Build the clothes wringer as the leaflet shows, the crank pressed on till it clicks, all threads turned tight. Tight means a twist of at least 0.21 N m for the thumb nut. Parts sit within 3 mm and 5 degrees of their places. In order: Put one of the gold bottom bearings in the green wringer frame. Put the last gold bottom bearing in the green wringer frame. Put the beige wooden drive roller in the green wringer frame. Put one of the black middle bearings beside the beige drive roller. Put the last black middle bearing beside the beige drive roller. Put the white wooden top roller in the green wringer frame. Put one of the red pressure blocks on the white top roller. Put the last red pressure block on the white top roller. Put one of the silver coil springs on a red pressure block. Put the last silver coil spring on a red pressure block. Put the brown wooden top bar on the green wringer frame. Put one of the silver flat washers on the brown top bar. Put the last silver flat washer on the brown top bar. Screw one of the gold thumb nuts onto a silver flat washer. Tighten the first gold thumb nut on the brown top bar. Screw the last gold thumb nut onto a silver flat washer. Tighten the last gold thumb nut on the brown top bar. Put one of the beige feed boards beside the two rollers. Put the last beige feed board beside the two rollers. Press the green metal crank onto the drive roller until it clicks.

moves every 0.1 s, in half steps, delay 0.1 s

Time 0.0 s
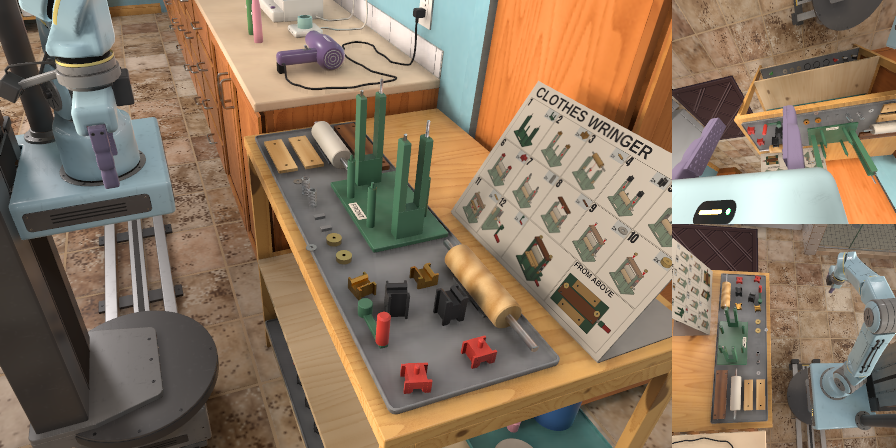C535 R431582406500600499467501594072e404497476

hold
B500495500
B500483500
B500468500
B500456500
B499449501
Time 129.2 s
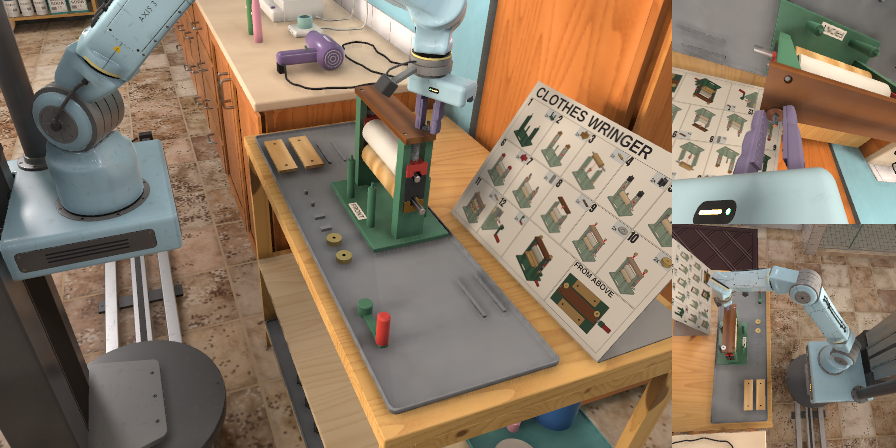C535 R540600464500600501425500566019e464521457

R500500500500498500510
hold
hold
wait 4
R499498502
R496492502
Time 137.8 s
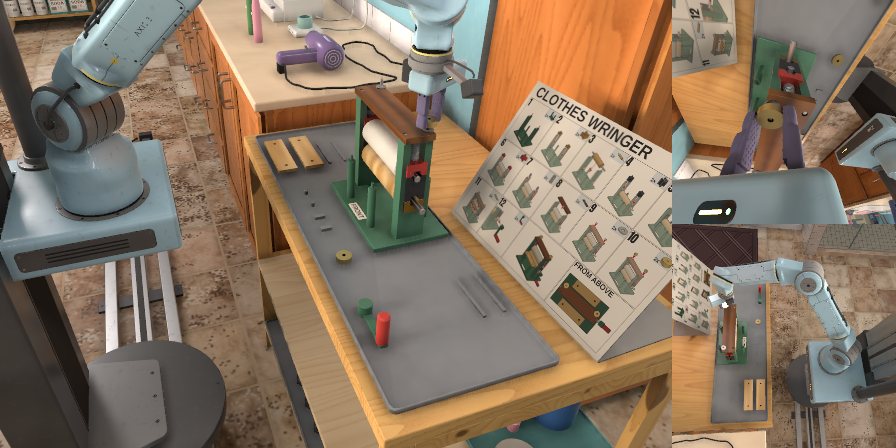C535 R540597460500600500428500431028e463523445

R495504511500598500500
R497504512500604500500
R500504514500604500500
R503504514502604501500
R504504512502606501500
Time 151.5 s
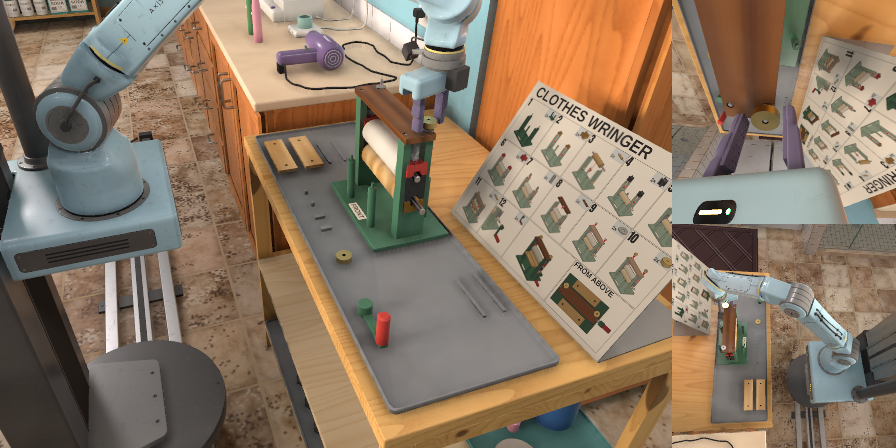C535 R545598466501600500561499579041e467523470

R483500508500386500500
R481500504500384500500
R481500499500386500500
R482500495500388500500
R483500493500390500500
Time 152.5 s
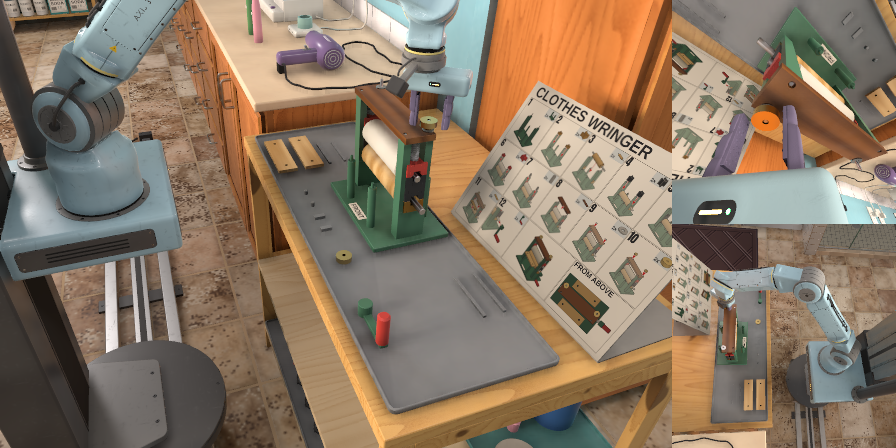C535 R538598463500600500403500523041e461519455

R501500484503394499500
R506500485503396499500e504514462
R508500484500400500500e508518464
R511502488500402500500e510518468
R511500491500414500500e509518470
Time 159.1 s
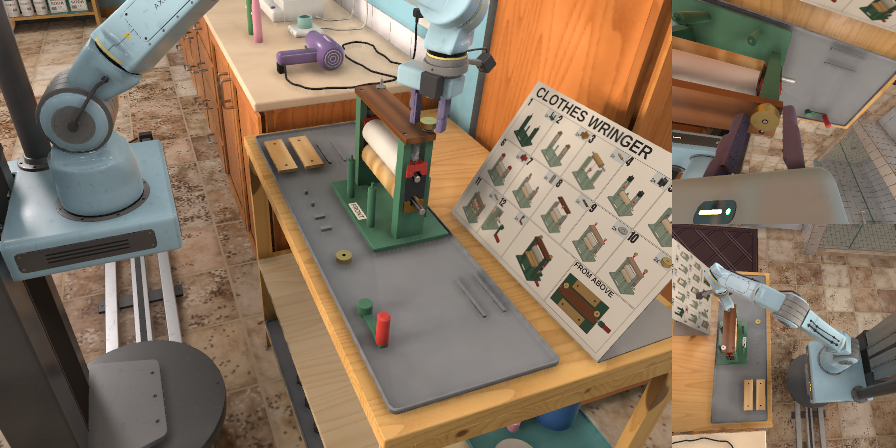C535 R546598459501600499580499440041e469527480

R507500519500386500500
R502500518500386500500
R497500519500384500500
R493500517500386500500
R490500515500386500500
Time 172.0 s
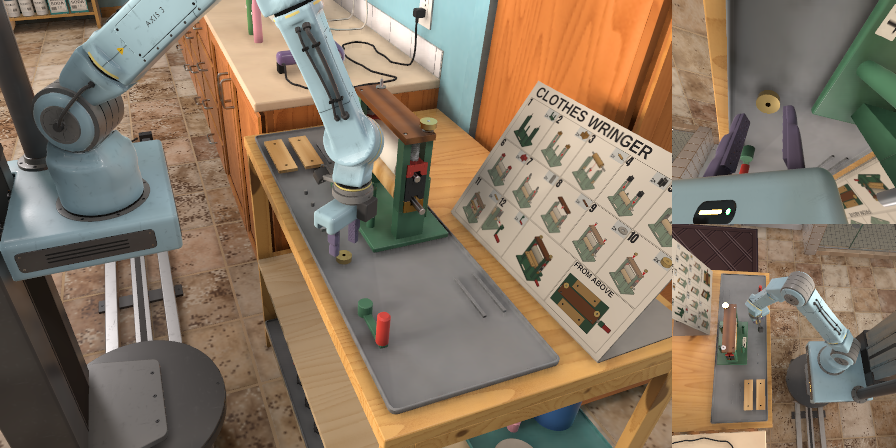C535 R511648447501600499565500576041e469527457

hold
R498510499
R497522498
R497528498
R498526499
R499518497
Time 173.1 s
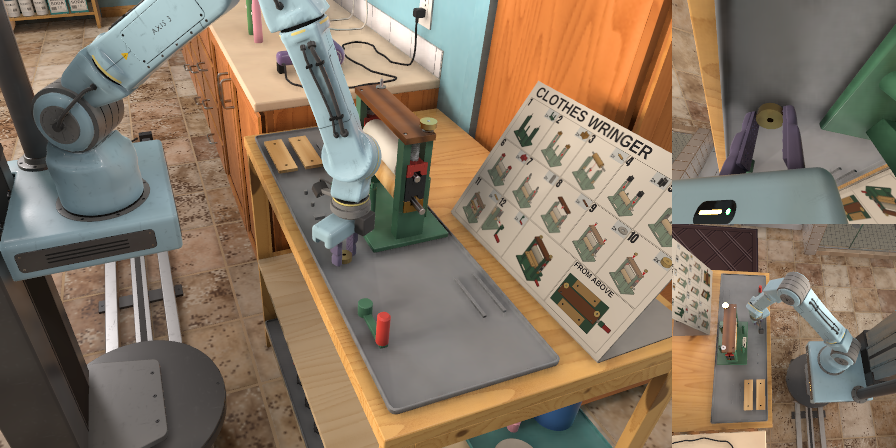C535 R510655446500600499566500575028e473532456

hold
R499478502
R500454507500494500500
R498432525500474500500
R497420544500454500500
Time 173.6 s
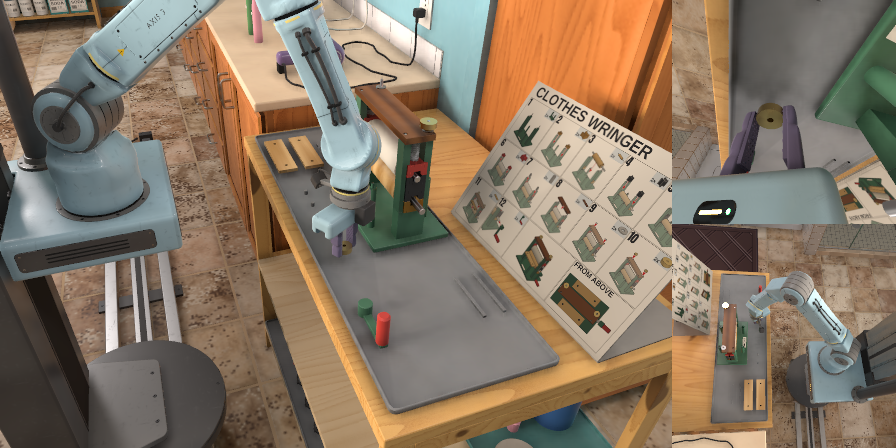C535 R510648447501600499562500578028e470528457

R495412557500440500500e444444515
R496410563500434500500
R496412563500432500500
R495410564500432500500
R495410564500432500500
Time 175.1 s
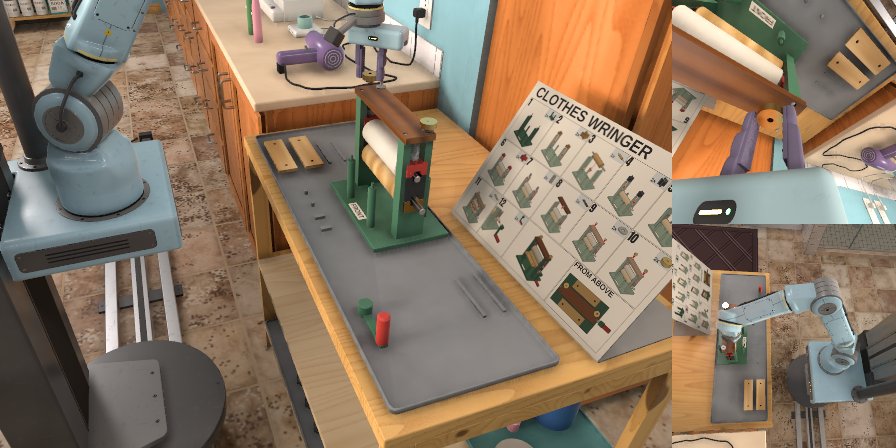C535 R518591503500600500407500537028e448508469

R526500540501472498500
R511500520501486498500
hold
hold
hold
hold
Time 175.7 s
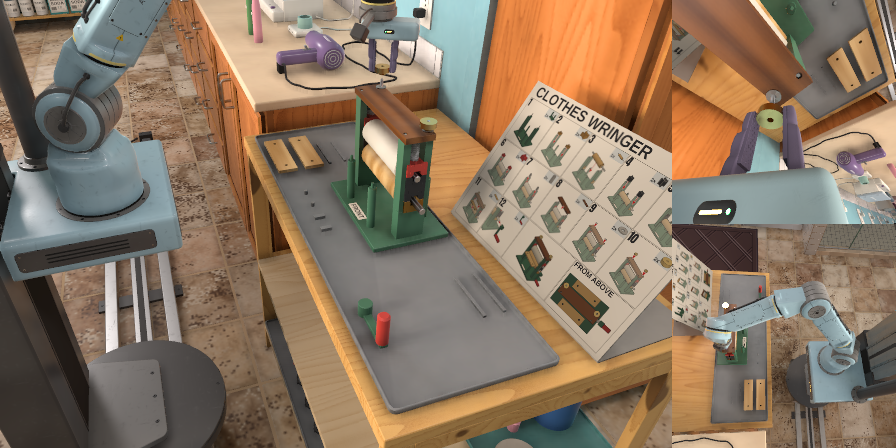C535 R522591511501600500402501519028e455513473

hold
R500502500
R500506500498500499500
R500508500
R500508500498500499500
R498510499
R500510500
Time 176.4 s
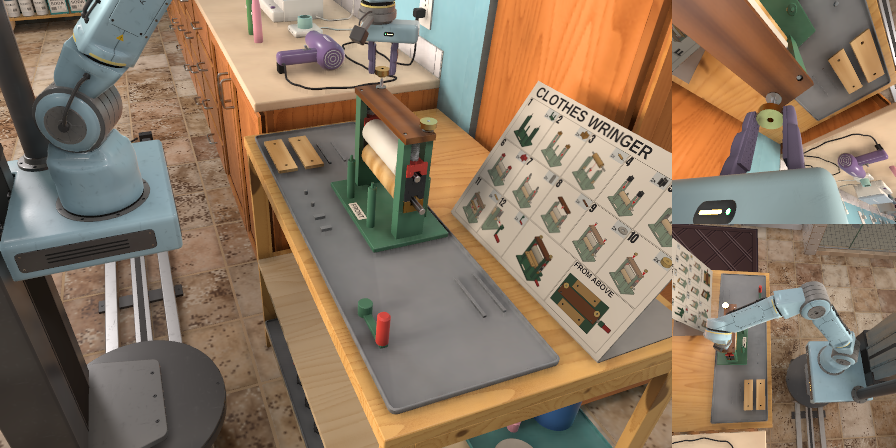C535 R522593510501600499402502519028e455514473

R500510500
R500508500
R500504500
hold
hold
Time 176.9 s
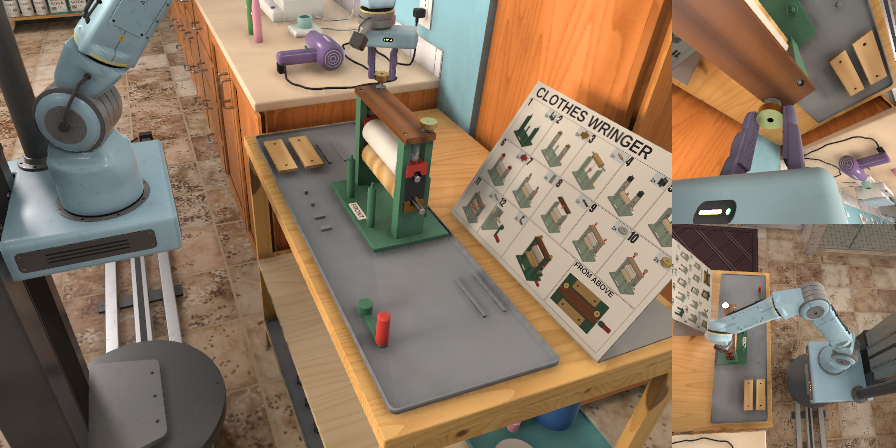C535 R522595510502600499402502519028e456514473

R500504500
R500508500
R500510500
R499508502500504500500
R501504503500528500500
R501502506500556500500
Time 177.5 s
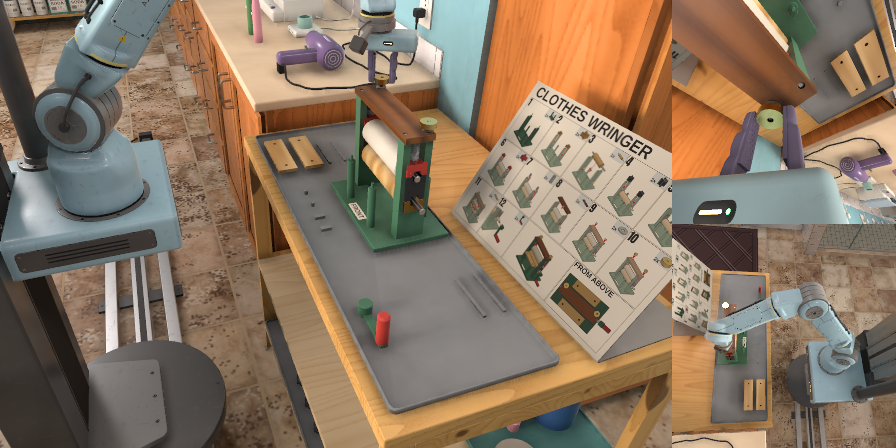C535 R523597510502600499402502520028e456514473

R504502508500582500500
R506502509500600500500e504504522
R509502508500610500500
R510502507500612500500
R512502503502610501500
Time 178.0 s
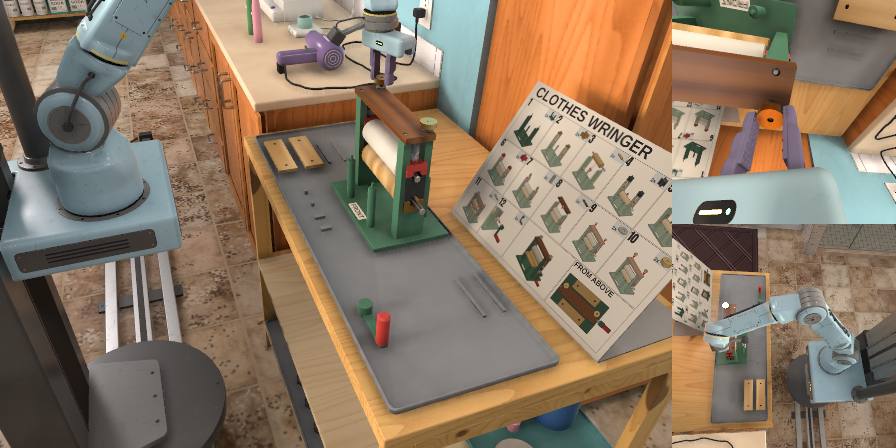C535 R524597513501600499445501583028e456515479

R512502501502610501500
R513502499500610500500
R512502496500610500500
R510502492502610501500
R510502490502608501500
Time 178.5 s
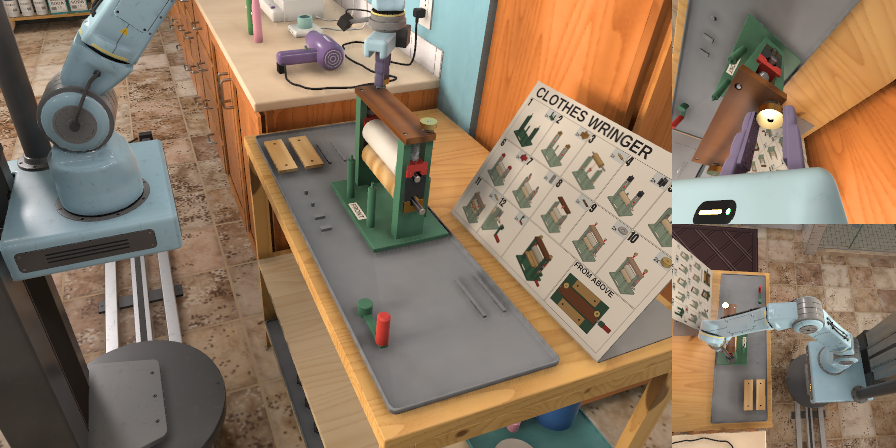C535 R527597513500600500544500590028e456516487

R508502488500610500500
R506502487500610500500
R502502487500610500500
R500504486500608500500
R497504486500608500500
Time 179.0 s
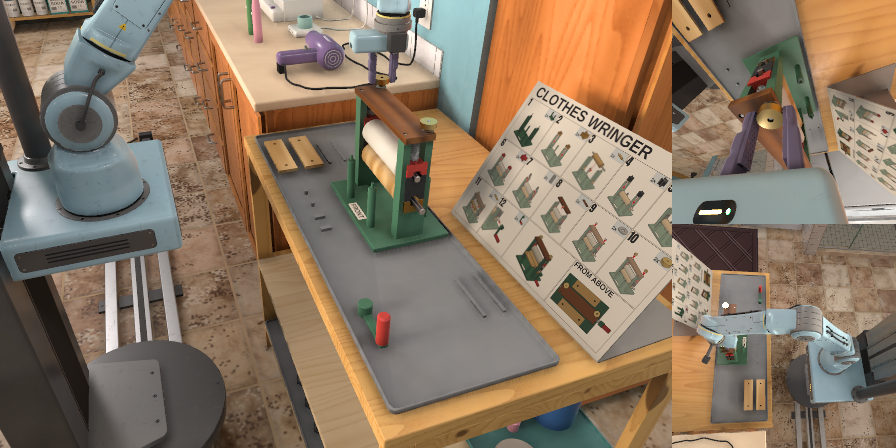C535 R529597510500600501600499508028e455517493

R495504487500610500500e489500519
R492504487500610500500e489498519
R491502489500608500500
R488502492500610500500
R487502494500608500500
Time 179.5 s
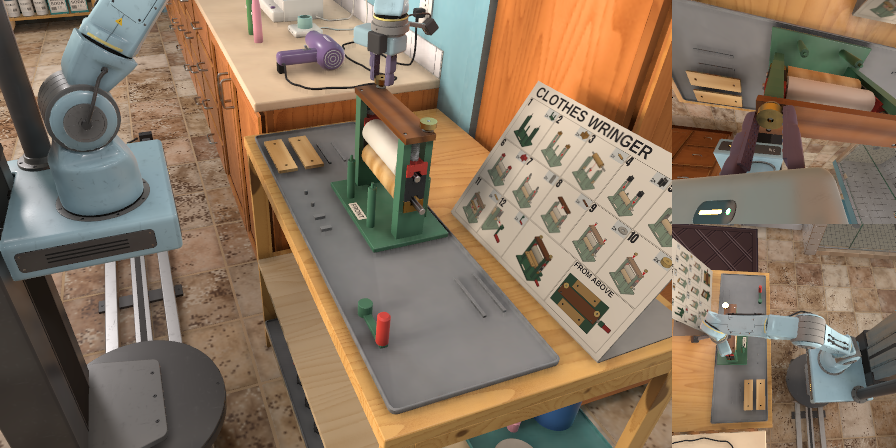C535 R528597507502600501559500419028e452516499

R488502497500600500500
R488502499500586500500
R493502500500552500500
hold
hold
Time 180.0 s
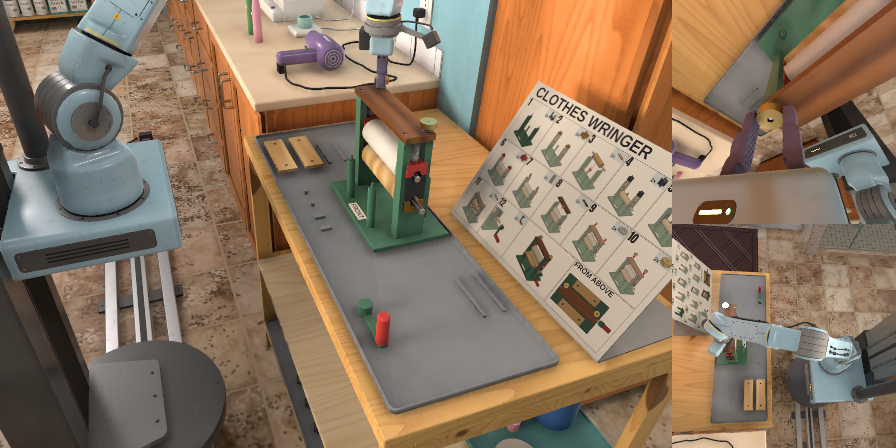C535 R525597506503600500481501402028e448517507

hold
R498502499502500501513
hold
R500502500500498500500
hold
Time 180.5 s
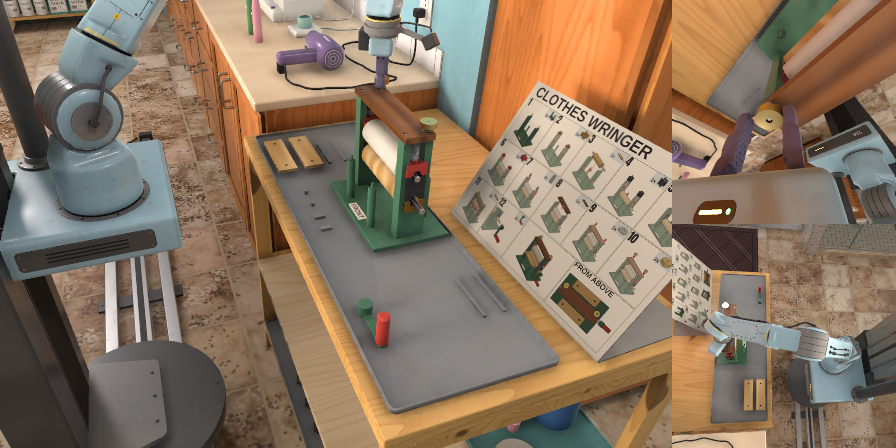C535 R525597506502600501480501402041e448517507

R502500497500484500500
R507500490500456500500e506502495
R511500491500428500500
R516500501500404500500
R518500505500390500500
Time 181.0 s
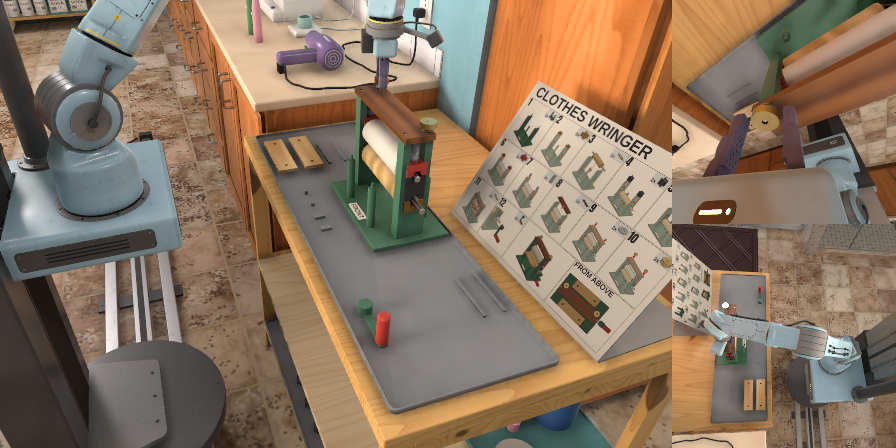C535 R526597505502600501511500401041e449517505

R518500510500384500500
R513500513500386500500
R510498517500386500500
R507500519500384500500
R502500518500386500500
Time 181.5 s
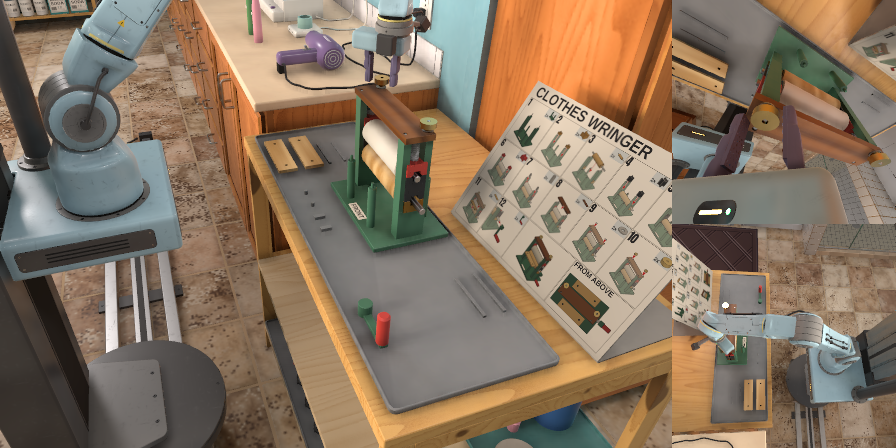C535 R530597508501600501592500462041e454518497

R498500518500386500500
R495500518500386500500
R492500519500384500500
R488500514500386500500
R483500510500388500500
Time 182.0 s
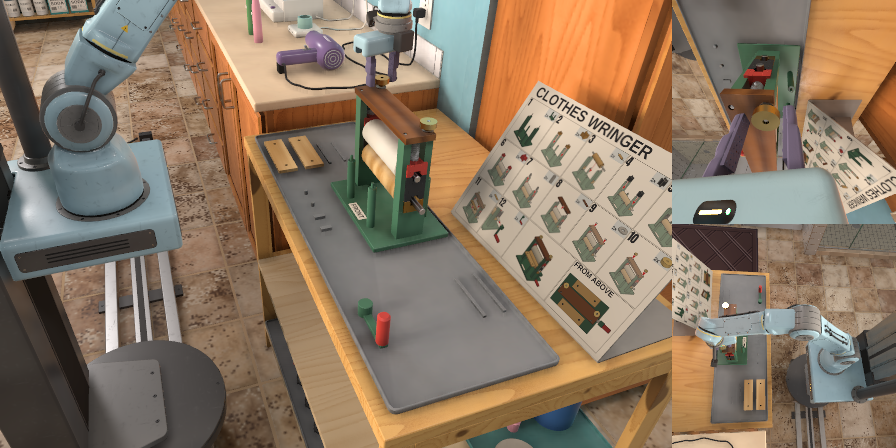C535 R530597513500600501577500564041e456517491

R483500508500384500500
R481500504500386500500
R481500499500386500500
R482500495498386499500e498492464
R484500492498386499500
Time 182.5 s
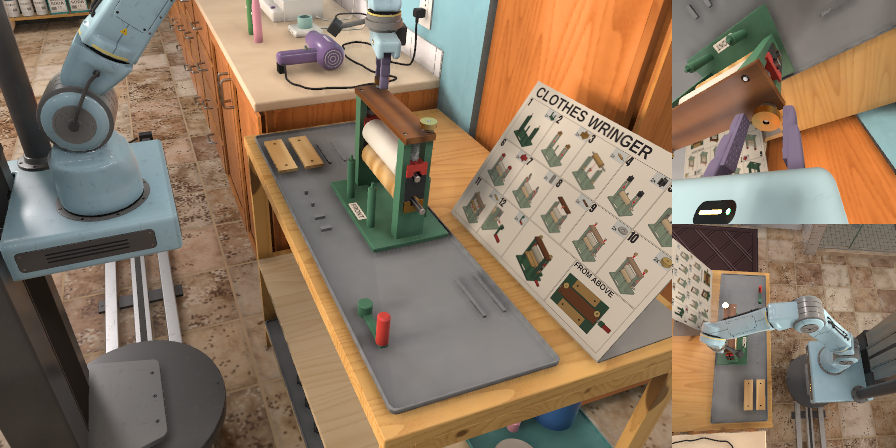C535 R525597514500600500481500598041e456515485

R485500487500386500500
R487500487500388500500
R491500484500392500500
R494500484500396500500
R500500483500394500500
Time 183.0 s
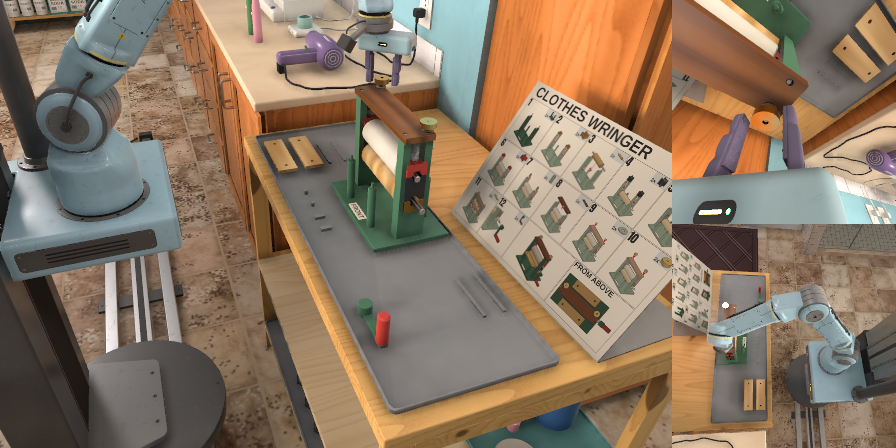C535 R521598511501600499405502531041e455514475

R502500482500394500500
R504500483500398500500
R507500486500398500500
R512502486500396500500
R515502488500396500500
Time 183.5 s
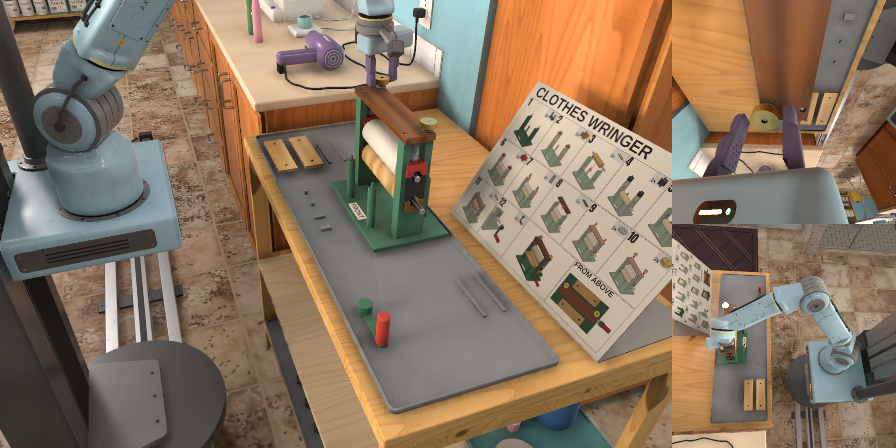C535 R522597507502600500421502438041e457515466

R516500491500400500500
R515500496500408500500e526526465
R514500497500420500500e524526468
R510500500500442500500
R503500509500474500500
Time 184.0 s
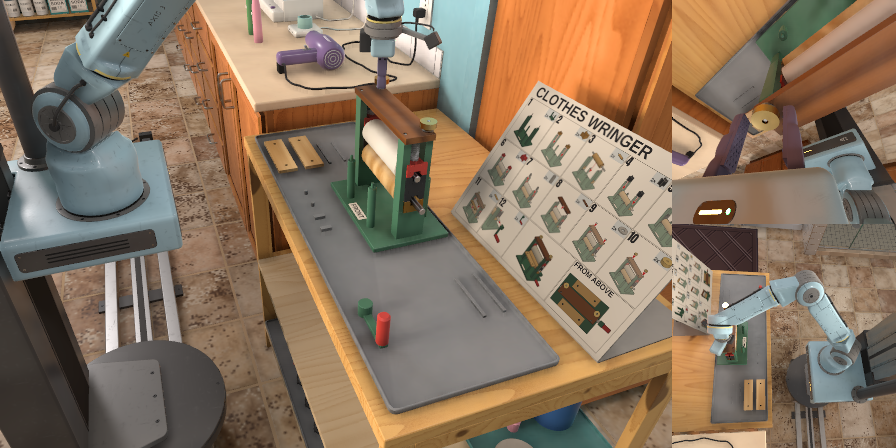C535 R526598505502600501499501400041e463520458

R500500510500494500479
R499500504
hold
hold
hold
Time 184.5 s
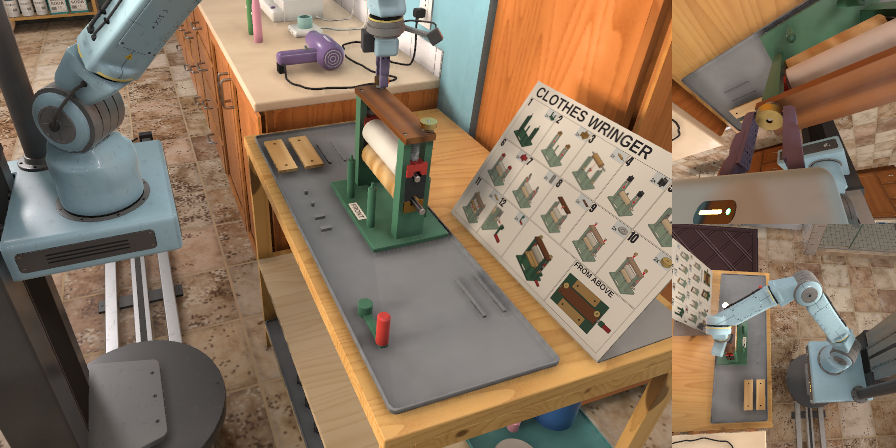C535 R526598506502600501511501401028e464521458

hold
R498500499499516502500
R494500498499544502490
R491500499500570500500
R489500502500590500500
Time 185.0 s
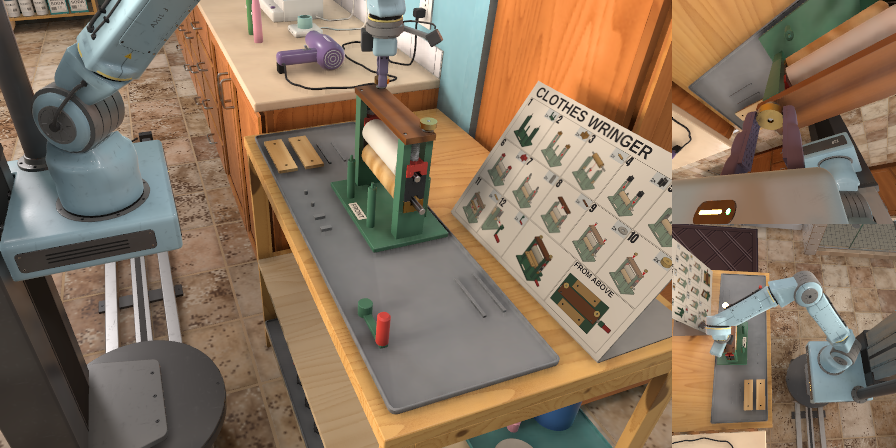C535 R526598506502600501496501400027e463521459

R488500504500602500500
R489500505500602500500
R490500508500604500500
R493500510500604500500
R495500511500604500500
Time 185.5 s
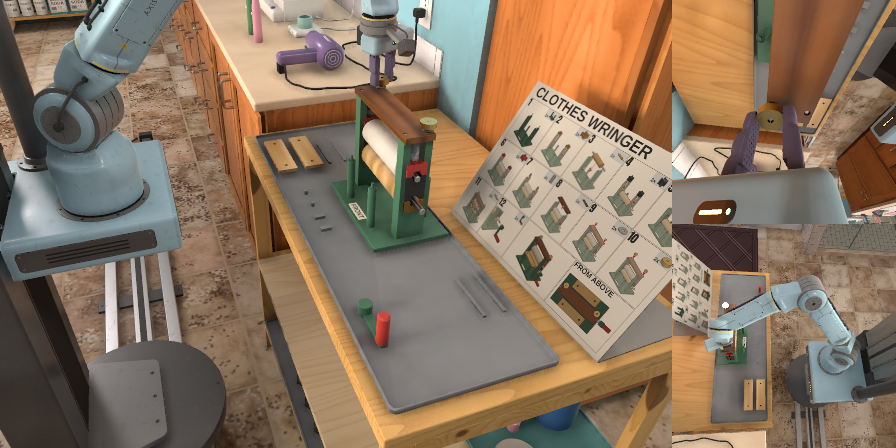C535 R523598508502600500419502442027e459516466

R498500511500606500500e495494525
R499500512500608500500
R502500511500608500500
R505500511500608500500
R506500509500610500500
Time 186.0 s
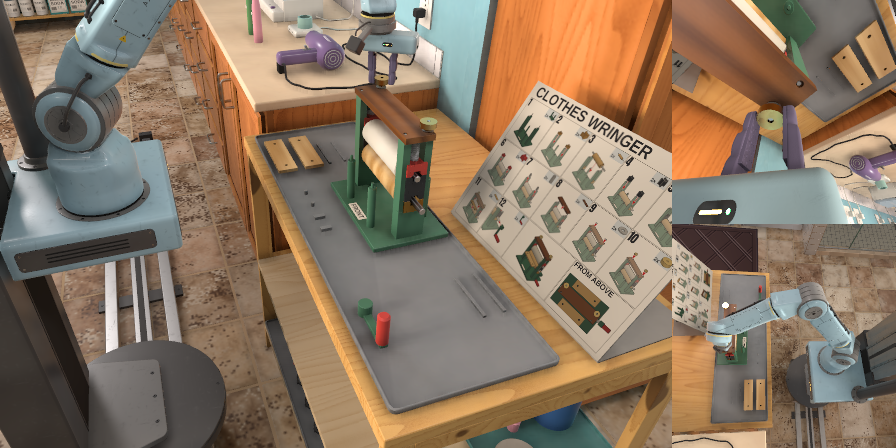C535 R523598511501600499411501546027e457515476

R509500508500612500500
R510500507500614500500
R512500503500614500500
R512500501500612500500
R513500499500614500500
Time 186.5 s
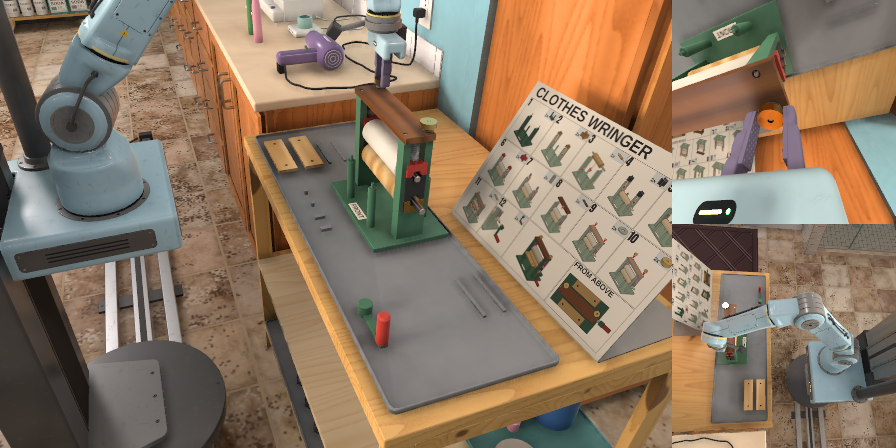C535 R526597513500600499486501599027e456515483

R512500496500612500500
R510500492500612500500e500506517
R510500490500614500500
R508500488500612500500
R503500488500612500500
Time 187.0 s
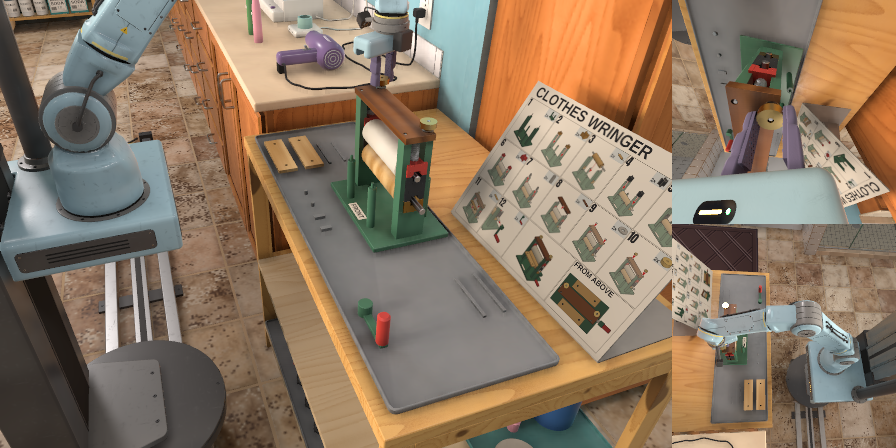C535 R529597512500600500580500559027e456517489

R502500487500612500500
R499500487500614500500
R497500486500614500500
R495500487500612500500
R491500489500614500500
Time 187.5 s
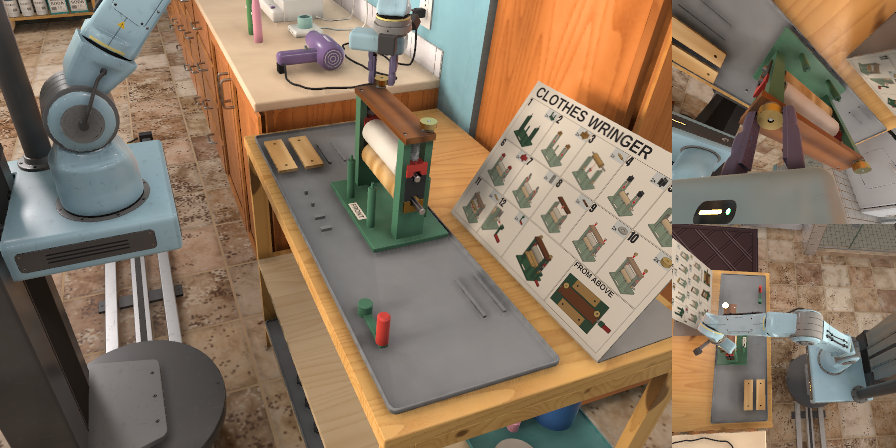C535 R529597508501600501586500449027e453517498

R490500490500612500500
R488500492500612500500
R488500497500608500500e484500528
R489500498500598500500
R491500499500564500500
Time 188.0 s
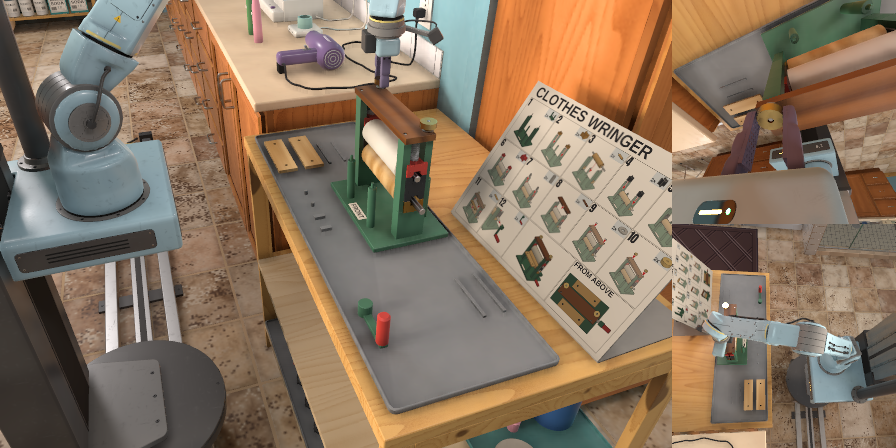C535 R526597506502600501510501400027e449517504

R497500498500526500500
hold
hold
R501500498500498500514
hold
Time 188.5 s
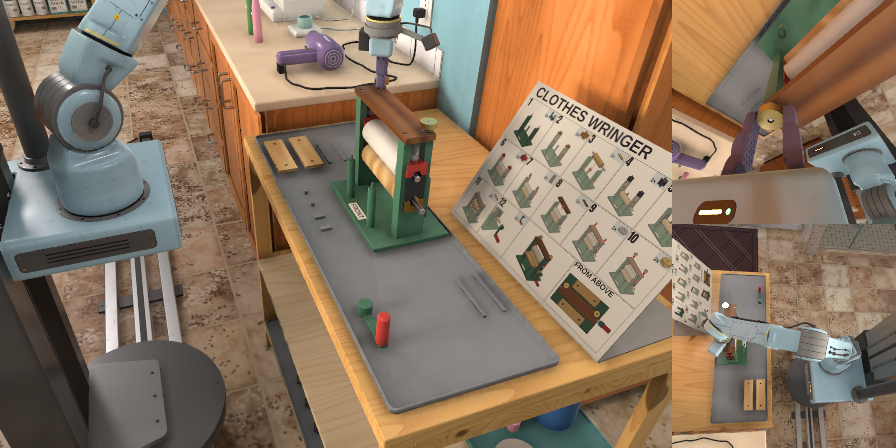C535 R525597506502600501480501402027e448517507

hold
R500500500500500500500
R501500498500492500500
R504500493500466500500e504502501
R508500491500436500500e508500491
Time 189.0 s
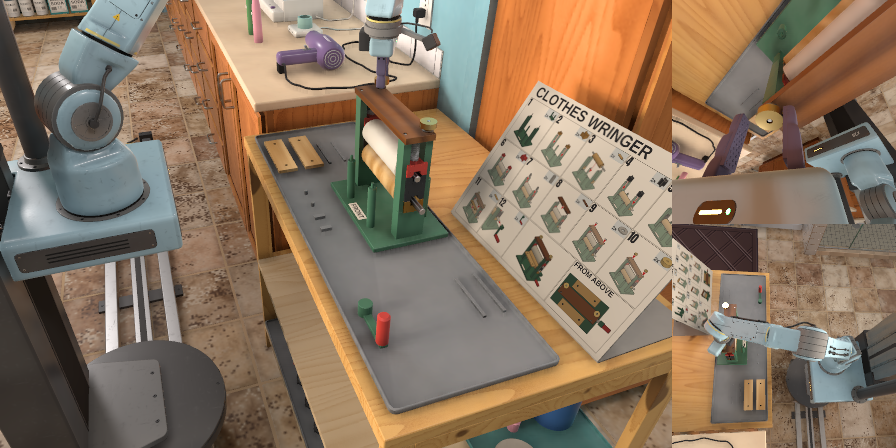C535 R525597506502600501483501402041e448517507

R514502497500408500500
R518500502500392500500
R516500508500386500500
R513500513500386500500
R512500515500384500500
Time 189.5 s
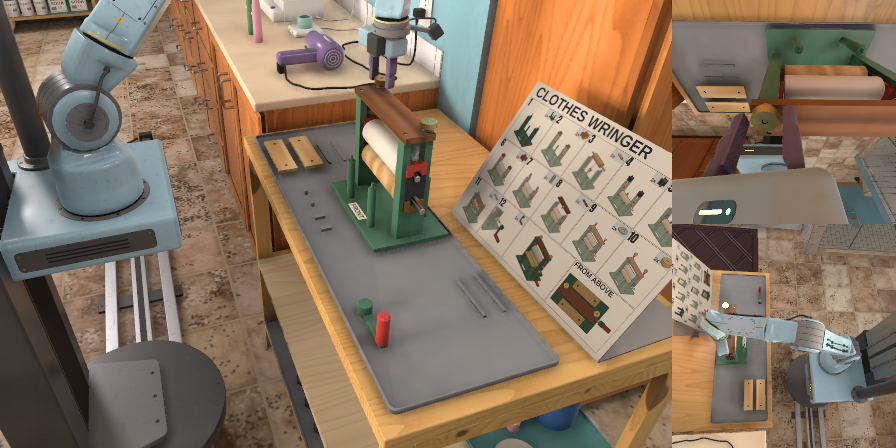C535 R529598506501600501562500422041e452517501

R509500518500386500500
R504500519500386500500
R499500519500386500500
R496500517500384500500
R493500517500384500500
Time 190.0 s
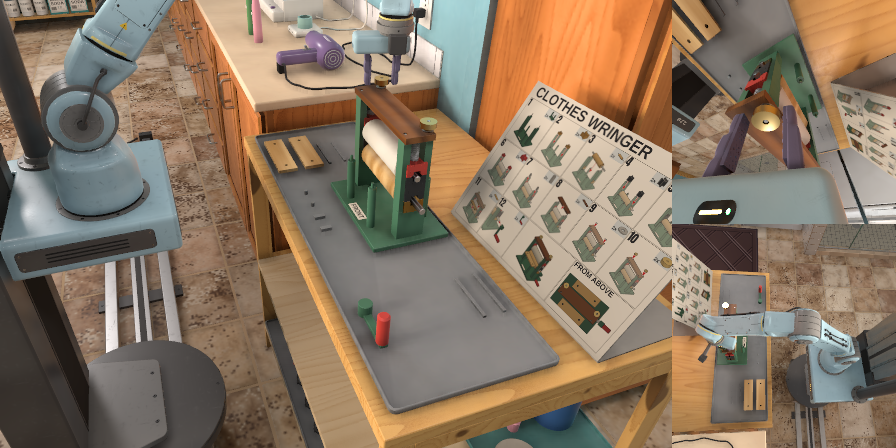C535 R531598511500600501598500518041e456518494

R489500517500386500500
R484500513500386500500
R483500508500388500500
R482500505500388500500
R482500502500384500500
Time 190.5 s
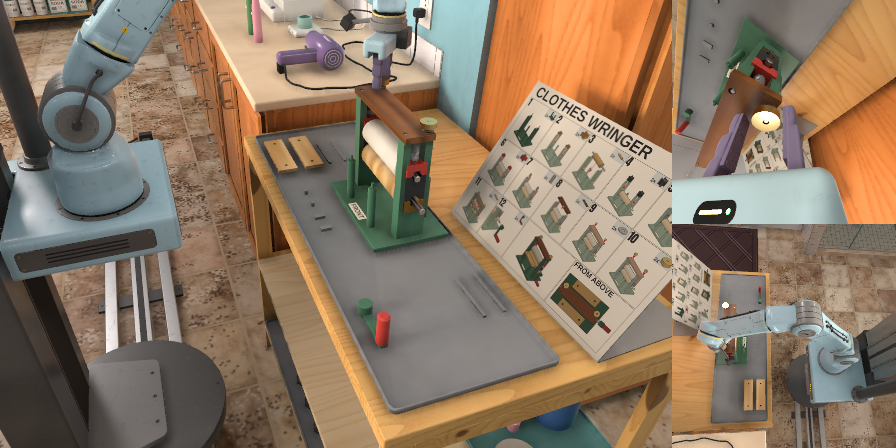C535 R527598514500600500530500595041e456516488

R481500497500384500500e498492464
R481498492500386500500e497492462
R483500489500388500500
R487500487500388500500
R491500484500390500500
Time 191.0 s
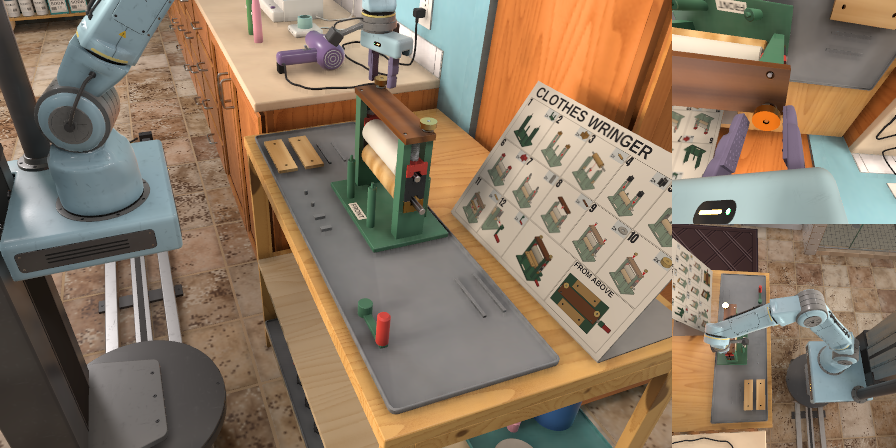C535 R522598513500600499430501571041e456514479

R494500484500394500500
R497500483501396498500
R502500482501396498500
R505500482500396500500
R507500486500396500500
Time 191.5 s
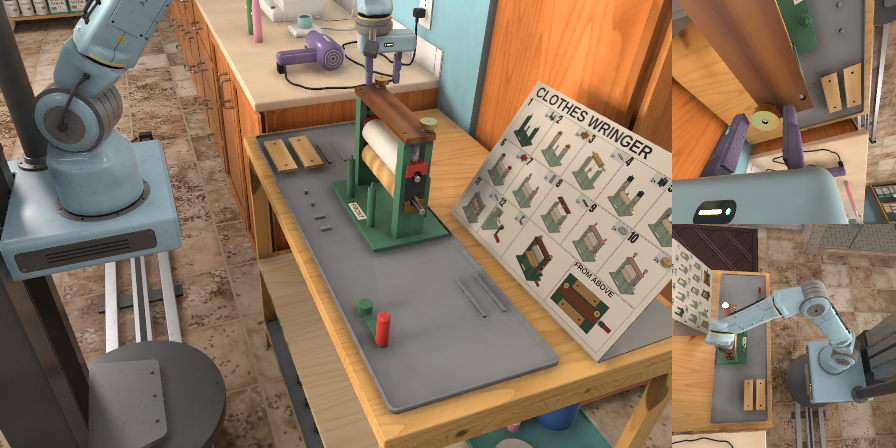C535 R521598509502600500402502478041e456514470

R509500487500396500500
R512500489500398500500
R516502491500400500500
R516502494500404500500e524524465
R515500496500416500500e524524465
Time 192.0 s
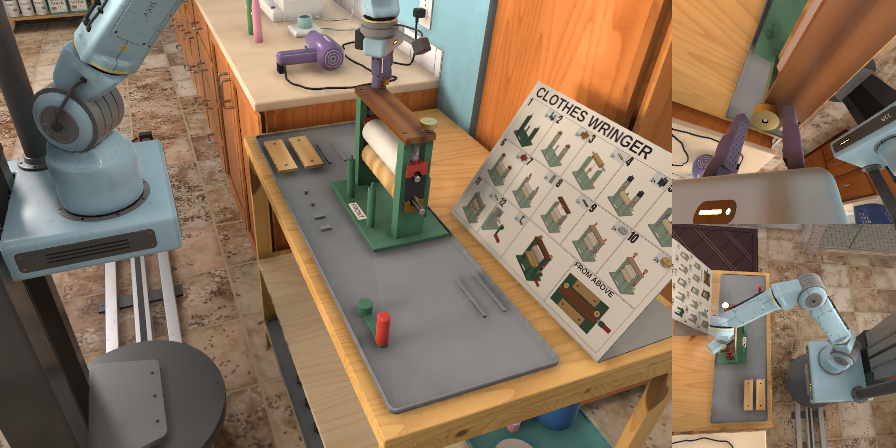C535 R524598505502600501463501407041e460517462

R511500498500436500500e519518479
R505500506500464500500
R500500510500490500479
hold
R499500502
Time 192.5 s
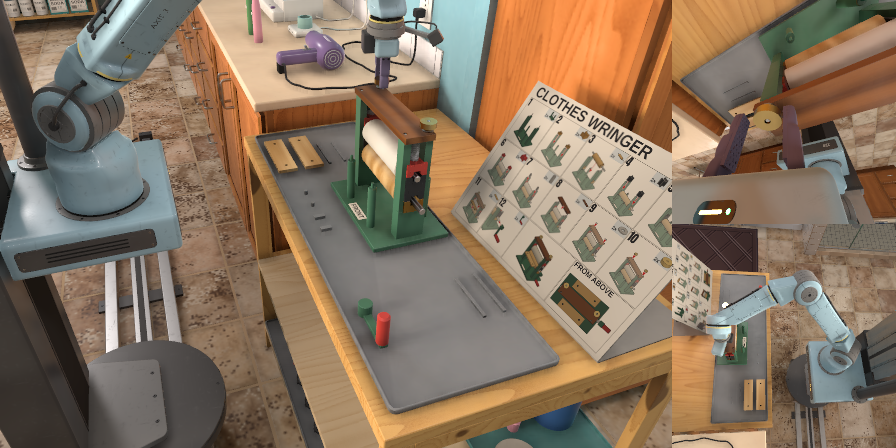C535 R526598506502600501510501401039e464521458

hold
hold
hold
R498500499500508500490
R496500499500534500500
